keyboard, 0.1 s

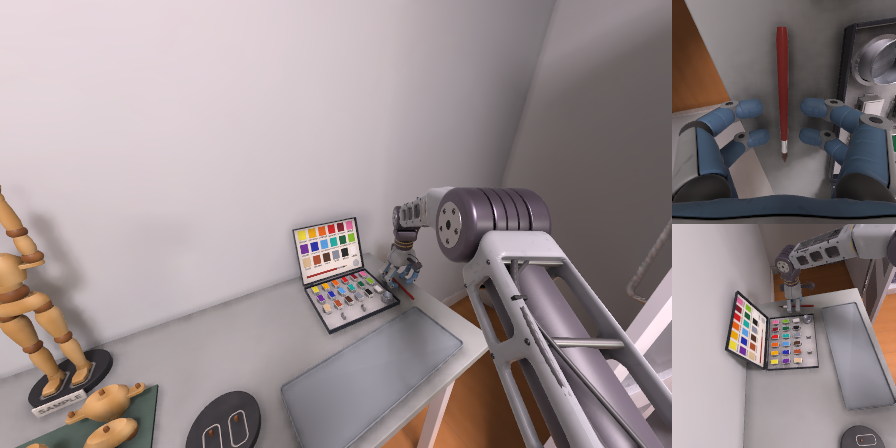R 221 513 648, 0 100 1, -93 1 -37, 36, tips 18 -28 131, 18 24 131, -18 25 130, -18 -25 130. Base. Head 18 24. Camera 522, 0 40 92, 100 0 0

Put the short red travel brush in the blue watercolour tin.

> f2 x9 index 0 -1 0 middle 0 -1 0 ring 0 1 0
